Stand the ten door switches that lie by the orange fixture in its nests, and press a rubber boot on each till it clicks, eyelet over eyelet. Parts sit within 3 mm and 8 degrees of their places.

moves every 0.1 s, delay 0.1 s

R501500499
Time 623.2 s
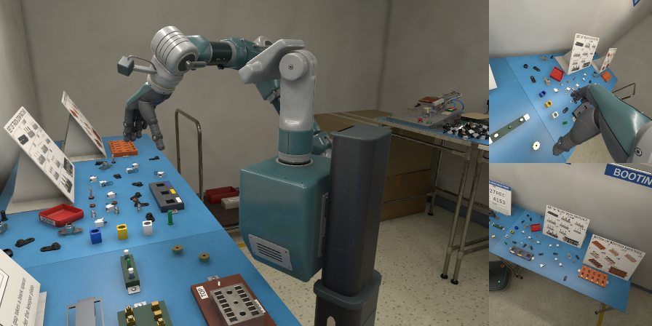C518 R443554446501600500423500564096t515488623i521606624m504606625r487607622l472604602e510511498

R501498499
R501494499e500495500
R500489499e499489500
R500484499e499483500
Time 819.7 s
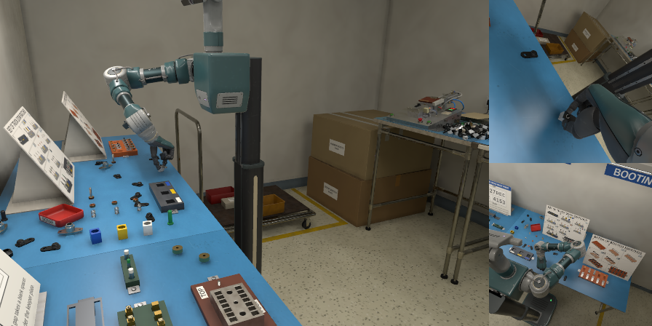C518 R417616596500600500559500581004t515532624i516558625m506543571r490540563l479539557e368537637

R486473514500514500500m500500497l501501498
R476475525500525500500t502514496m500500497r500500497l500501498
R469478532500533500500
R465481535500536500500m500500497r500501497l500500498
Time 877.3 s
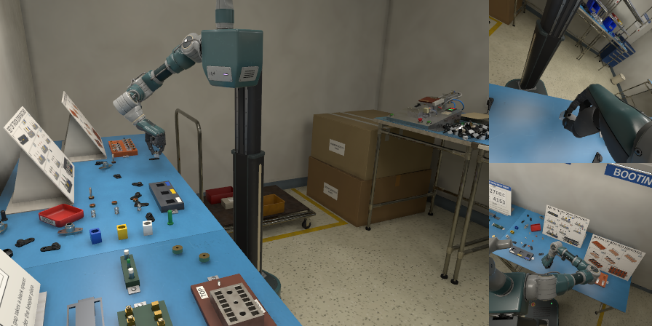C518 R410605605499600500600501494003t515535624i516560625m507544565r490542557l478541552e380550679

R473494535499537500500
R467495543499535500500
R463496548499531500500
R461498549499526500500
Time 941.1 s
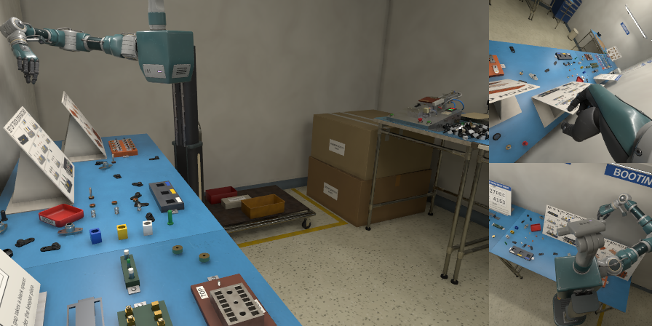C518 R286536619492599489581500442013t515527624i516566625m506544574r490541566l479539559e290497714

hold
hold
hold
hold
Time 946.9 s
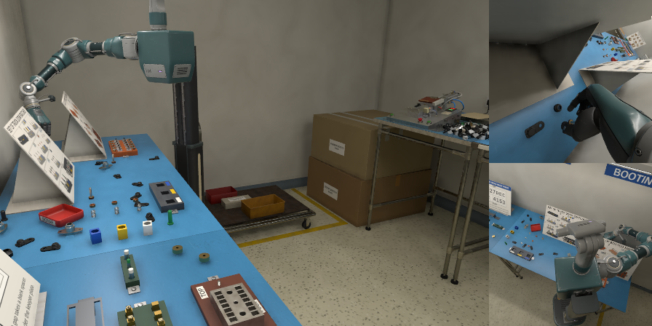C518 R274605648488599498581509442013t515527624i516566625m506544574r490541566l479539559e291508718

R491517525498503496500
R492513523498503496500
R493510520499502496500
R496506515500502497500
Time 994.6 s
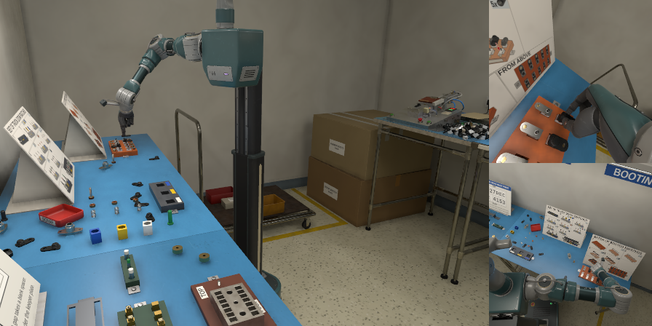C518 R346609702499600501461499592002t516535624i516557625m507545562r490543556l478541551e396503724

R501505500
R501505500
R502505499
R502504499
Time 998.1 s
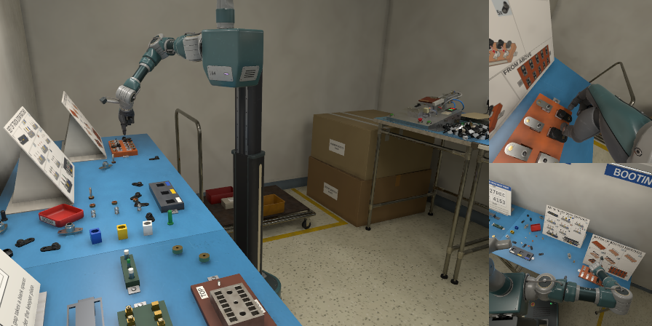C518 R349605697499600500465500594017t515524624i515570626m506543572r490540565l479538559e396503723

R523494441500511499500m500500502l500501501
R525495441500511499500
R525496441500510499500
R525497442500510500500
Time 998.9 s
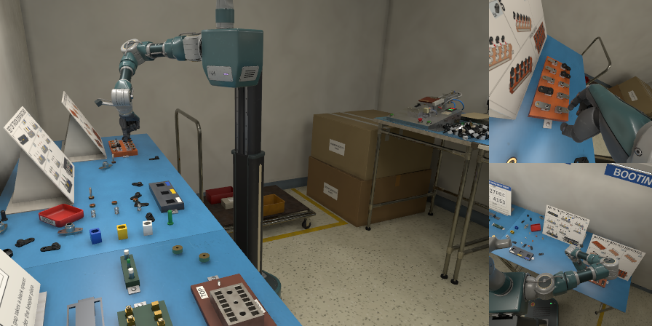C518 R368602649499600501494499600017t515524624i515569626m506543574r490540566l478539560e370510690

R525502443499510500500
R525502443499510500500
R524503443499511500500e496511444
R524503442499511500500e500511443
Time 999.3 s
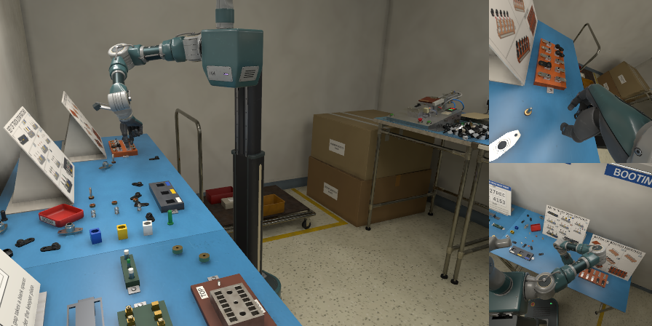C518 R378603624499600501509499600017t515524624i515569626m506543574r490540566l478539560e365515666

R524504442499510500500e504512446
R524505443500510499500e508514448
R524507443500510499500e512514449
R524507443499511500500
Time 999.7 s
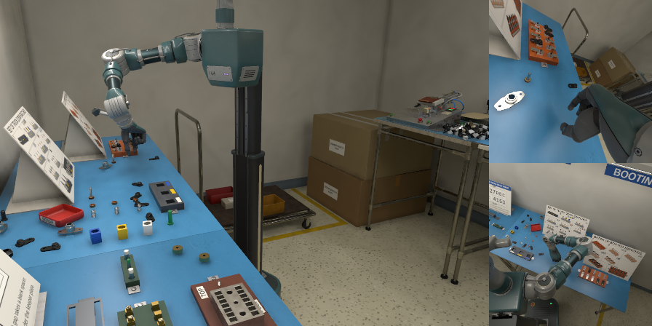C518 R388605600500600501525499597017t515524624i515569626m506543574r490540566l478539560e366520642

R524508443499511500500
R524509444499510500500
R522509448499509500500
R520509455499508500500
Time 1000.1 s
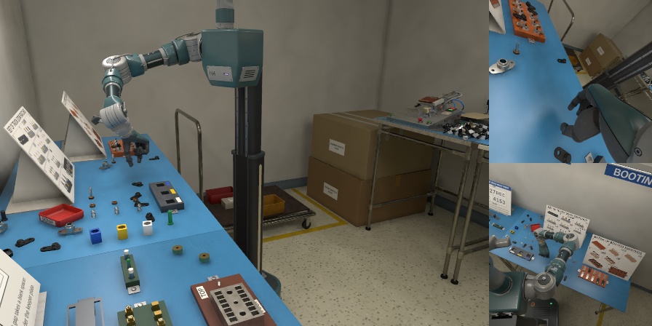C518 R398608576500600501540499592017t515524624i515569626m506543574r490540566l478539560e375527621

R516509466499506500500
R511508476499504501500
R506508487
R503507495499501500500
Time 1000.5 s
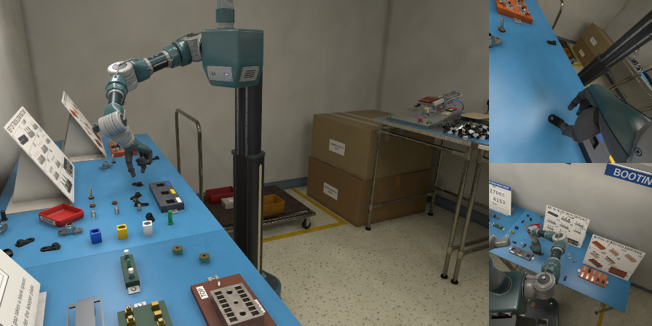C518 R405612560500600501548499588017t515524624i515569626m506543574r490540566l478539560e384531608

R501506500
hold
R501501500
R502500500
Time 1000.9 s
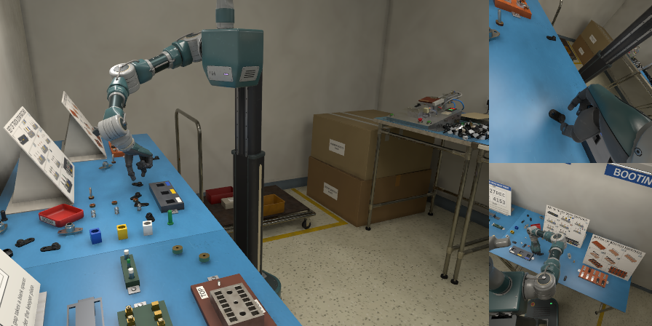C518 R405615559500600500549500587017t515524624i515569626m506543574r490540566l478539560e386533607

hold
hold
hold
hold
R501507501i500499500
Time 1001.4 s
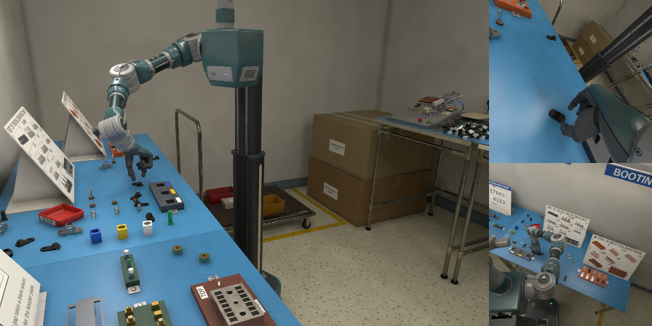C518 R405615559500600500549500587017t515524624i515569626m506543574r490540566l478539560e386533607

R501514502500499501500t500504499i500495499m500500499l501500499
R502515502t500502500i500497500m500501500l501500500
R502510501t500502500i500497500
Rt500506499i501494499m500500499r500501498l500500499
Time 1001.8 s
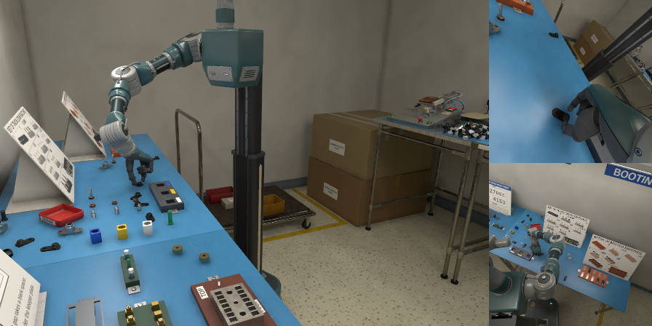C518 R405620559500600500548500588014t516526624i515566625m506544574r490540566l479539560e387535607

Rt499500500i500499500m500500501r500501500l500499500
Ri499502500m500500501r500500501
R501500500t500498501l500500501
hold
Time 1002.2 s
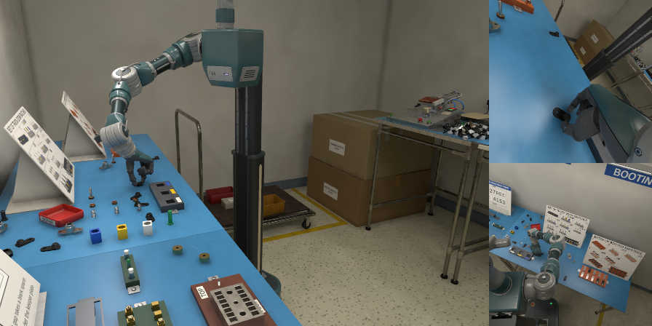C518 R405620559500600500548500588012t515527624i515565625m507544574r490540566l479539560e388536606

Rt500502500i500498500
Rt500506500i500496500
hold
Rt500504500i501496500
Rt500504500i501496500
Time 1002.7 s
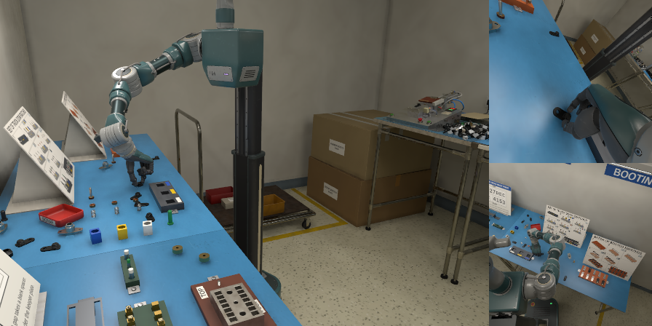C518 R405621559500600500548500588007t515532624i515563625m507544575r490540566l479539560e388536606

Rt500504500i501496500
Rt500502500i499500500
Rt500503499i500496499m500500499r500500499l500500499
Rt501507497i501492497m500500497r500500497l500500497
Rt501511496i502489496l501500497
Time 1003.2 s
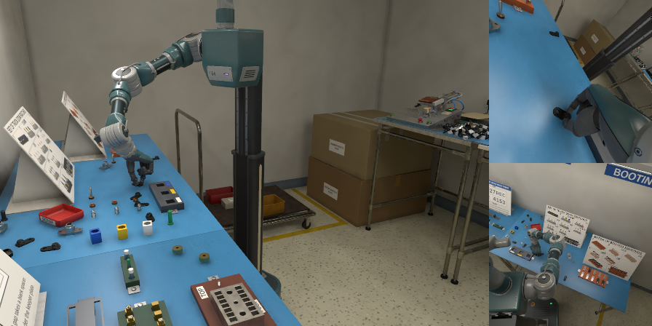C518 R405621559500600500548500588003t515534624i516560625m507544574r490540566l479539559e388536606

R501497501m500500497r500500497
R502487500m500500497r500500497l501501497
R501476501500498500500m500500497r500500497
R497472510500489499500m500500497r500500497l500500498
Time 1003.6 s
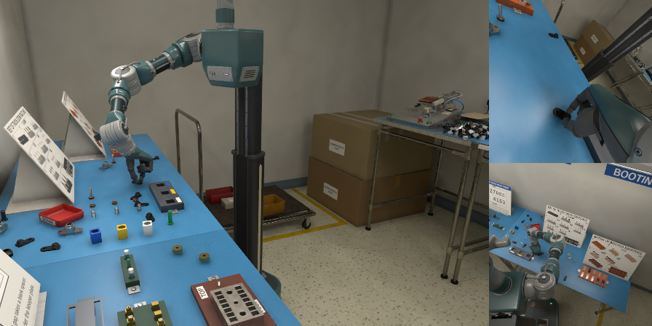C518 R405617559500600500548500588001t515536624i516558625m507544570r490540562l479540556e387535607

R491472522500479500500m500500497r500500497l500500498
R484474536500471500500
R478476547500467500500m500500497r500501498l500501498
R474481555501471500500
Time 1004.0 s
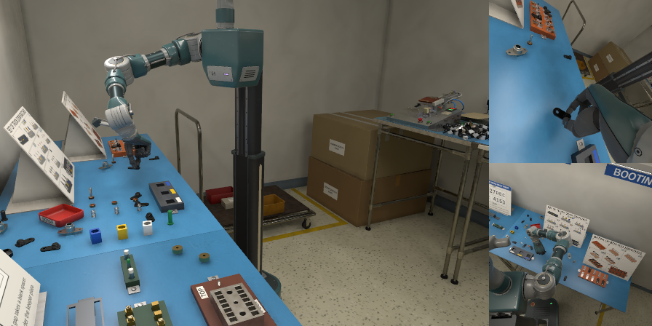C518 R400606570500600499517501599000t515536624i516558625m507544567r491540559l479540553e379526613

R473486558501477501500m500500497r499501498l500501498
R473491559501482501500
R473493559501485500500e482481554
R473495560501489500500m500501499r500502499l500501499
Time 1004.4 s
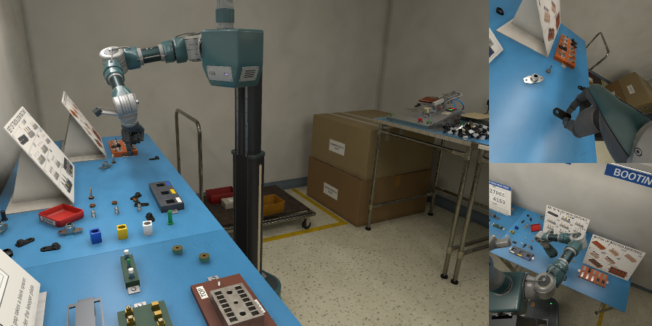C518 R387601594500600499484500599000t515536624i516558625m507544564r490541556l478541551e368518633

R473496560501491500500
R473497560500492500500
R472498559500493501500
R472499560501495501500
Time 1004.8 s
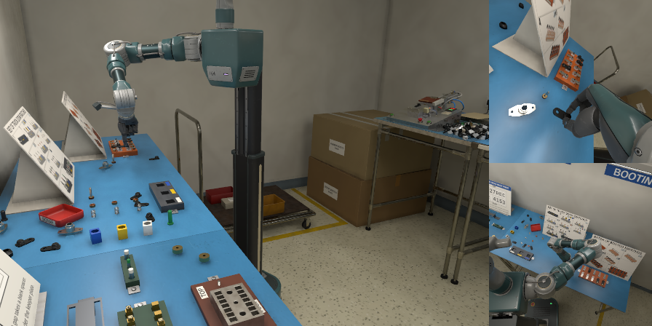C518 R375599620501600499471501596001t515536624i516558625m507545563r490543556l478542550e364511659

R473500559501496501500
R473500559500496501500
R473501559500496500500
R472502560500496500500
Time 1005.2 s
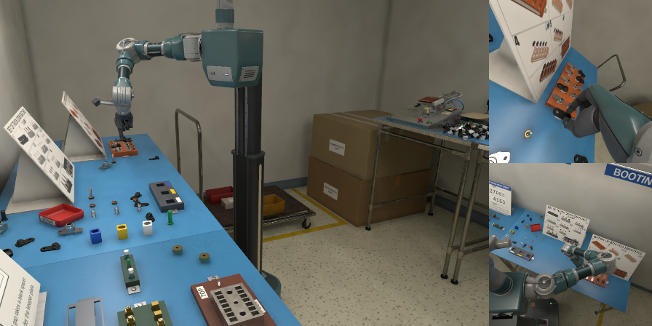C518 R362599645500600499465501594001t515536624i516558625m507545563r490543556l478542550e369508686

R472502559501497501500
R475502554501497501500
R479503545
R484504534500498501500
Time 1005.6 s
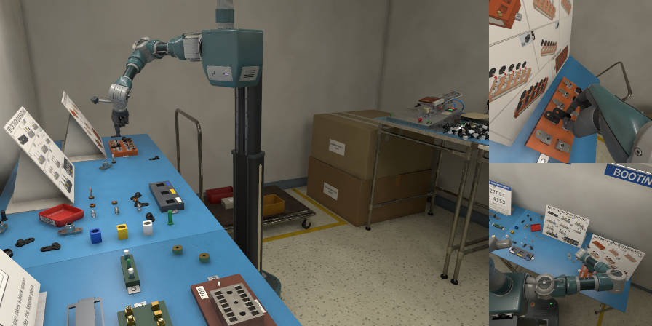C518 R351601668501600500461500592001t515536624i516558625m507545563r490543556l478542550e381507708

R489504524
R495505512
R499506504
R501505499
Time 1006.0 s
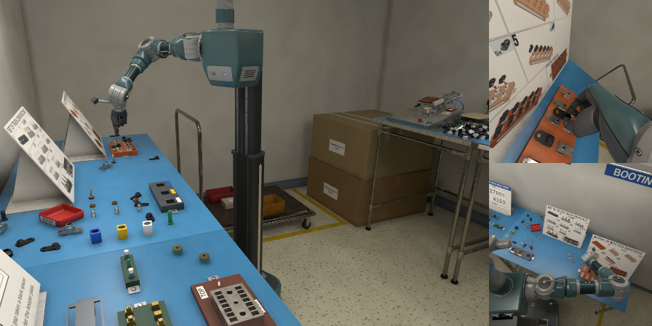C518 R346603677500600500459500591001t515536624i516558625m507545563r490543556l478542550e386506715

R501503499
hold
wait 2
R502500499
R502503499501500500500
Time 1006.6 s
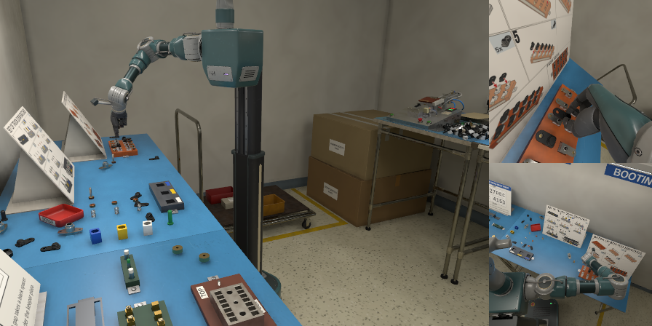C518 R346604677500600500459500591001t515536624i516558625m507545563r490543556l478542550e385507714

R502505499
R501505499502500500500
R501505499
R502505499502500501500
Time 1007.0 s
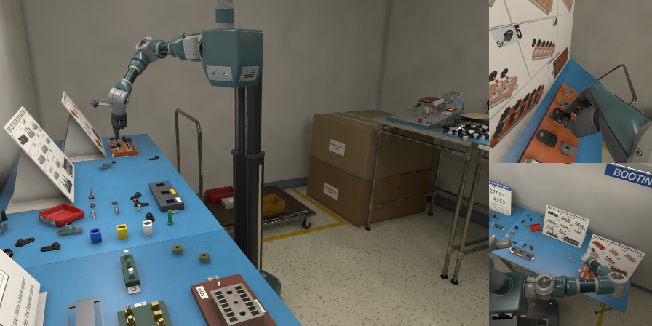C518 R346606677500600501459499591001t515536624i516558625m507545563r490543556l478542550e384507712

R502505499
R502505499
R502505500
R502505500
